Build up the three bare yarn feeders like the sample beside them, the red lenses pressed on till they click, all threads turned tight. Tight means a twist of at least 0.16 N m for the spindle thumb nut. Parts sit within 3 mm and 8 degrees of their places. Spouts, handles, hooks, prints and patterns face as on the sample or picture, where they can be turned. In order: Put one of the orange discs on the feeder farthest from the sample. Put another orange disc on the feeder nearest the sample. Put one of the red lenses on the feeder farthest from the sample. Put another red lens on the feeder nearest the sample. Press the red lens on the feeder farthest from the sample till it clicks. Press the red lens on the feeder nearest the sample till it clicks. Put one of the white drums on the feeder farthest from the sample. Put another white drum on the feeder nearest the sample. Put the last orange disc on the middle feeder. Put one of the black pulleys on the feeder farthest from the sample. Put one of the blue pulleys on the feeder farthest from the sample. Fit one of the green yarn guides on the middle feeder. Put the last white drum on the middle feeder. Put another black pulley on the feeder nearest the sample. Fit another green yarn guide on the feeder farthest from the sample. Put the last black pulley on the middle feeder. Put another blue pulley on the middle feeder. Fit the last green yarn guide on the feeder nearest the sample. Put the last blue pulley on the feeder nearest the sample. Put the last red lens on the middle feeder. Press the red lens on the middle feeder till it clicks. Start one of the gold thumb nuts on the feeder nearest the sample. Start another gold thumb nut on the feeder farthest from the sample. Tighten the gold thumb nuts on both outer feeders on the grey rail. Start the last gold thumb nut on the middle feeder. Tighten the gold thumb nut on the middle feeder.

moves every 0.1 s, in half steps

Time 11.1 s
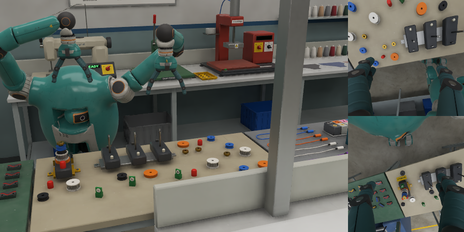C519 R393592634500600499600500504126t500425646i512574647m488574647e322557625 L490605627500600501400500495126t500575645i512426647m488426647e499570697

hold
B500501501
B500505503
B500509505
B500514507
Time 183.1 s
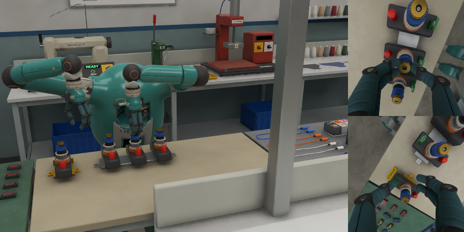C519 R404628599500600500584500445044t500469645i512530646m488530647e336587626 L457640609499600500456500590018t500517645i512482646m488482646e524593641

L504502502501610498500
L504502502500612500500
L504502502500608500500t500488496i500510497m500509497
L502502501501588498500t500496499i500504499m500503499
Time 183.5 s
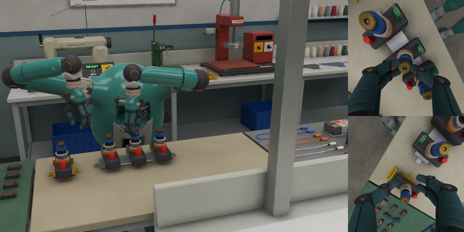C519 R404629599500600500584500445044t500469645i512530646m488530647e336587626 L458640609500600500546500589018t500517645i512482647m488482646e524597640

L502502501501564498500t500501500i500499500m500499500
L502502501500534500500t500502500i500498500m500498500
Lt500503500i500497500m500497500
Lt500504500i500497500m500497500
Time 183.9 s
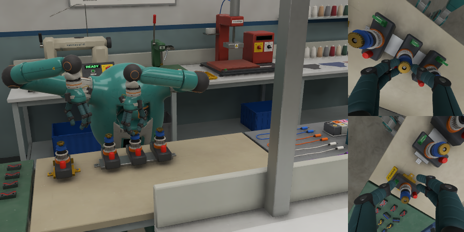C519 R404629599500600500584500445044t500469645i512530646m488530647e336587626 L458640609500600500570500571024t500519645i512479647m488479647e524598640

L500500500t500506500i500496500m500496500
Lm500496500
L500500500500492500500i500499500m500498500
L498500499500454500500e502488501
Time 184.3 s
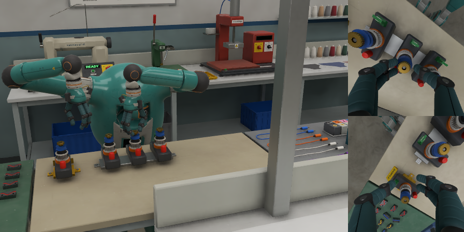C519 R404628599500600500584500445044t500469645i512530646m488530647e336587626 L458640609500600500570500572032t500525645i512475647m488475647e524598640

L497500501500412500500
L497498501500392500500m500501500
L498500499500390500500
L498498499499392502500e500482504
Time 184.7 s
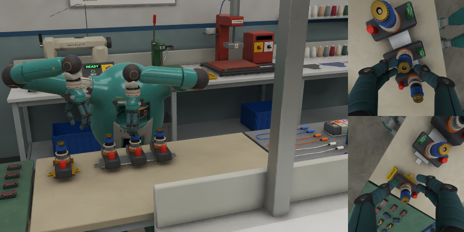C519 R404629599500600500584500445044t500469645i512530646m488530647e336587626 L457640609500600500502500600033t500525645i512476647m488475647e524595641

L498500499499390502500
L498500499500388500500
L496500498500388500500e494482504
L496500498500390500500
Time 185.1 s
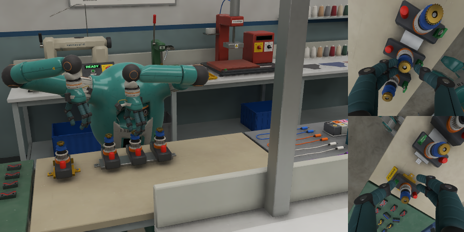C519 R404629599500600500584500445044t500469645i512530646m488530647e336587626 L457640609500600500427500569033t500525645i512476647m488476647e523591642

L499498497499390502500
L499498497499390502500e500476509
L501500498500390500500
L502500496500390500500
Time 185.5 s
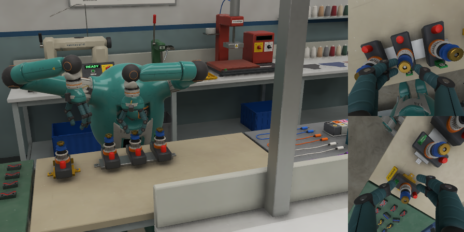C519 R404629599500600500584500445044t500469645i512530646m488530647e336587626 L457640609500600500400500492033t500525645i512476647m488476647e523586643

L502500496499390502500
L501500498499390502500
L501500498500390500500e496476509
L501498498502390501500
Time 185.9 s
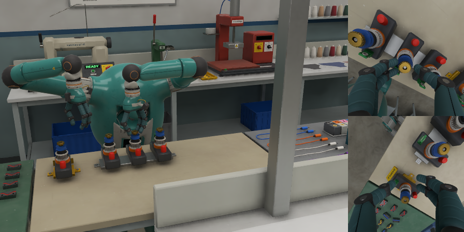C519 R404628599500600500584500445044t500469645i512530646m488530647e336587626 L457640608500600500439500421033t500525645i512476647m488476647e522582645

L501498498499390502500
L502500501499390502500
L502500501500392500500
L504500502502390501500e492472512
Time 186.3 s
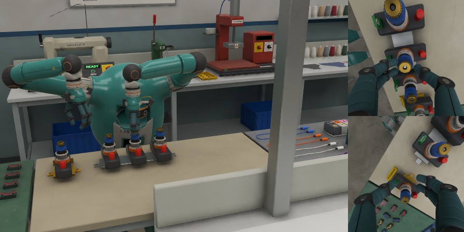C519 R404628599500600500584500445044t500469645i512530646m488530647e336587626 L458640608500600500517500401033t500525645i512476647m488476647e522578647

L502500501499388502500
L502498501499390502500
L502500501502390501500
L501500503502390501500
